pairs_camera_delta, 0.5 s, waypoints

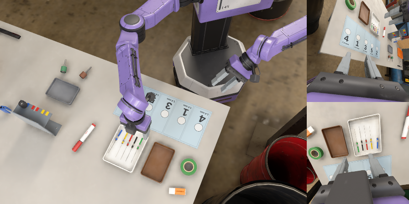R -57 108 1065, 2 49 87, -91 -36 22, 60. L 250 -64 1114, -63 58 51, -78 -51 -37, 41. Camera 1152, -7 -37 -92

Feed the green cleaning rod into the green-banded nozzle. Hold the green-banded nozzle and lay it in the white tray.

done
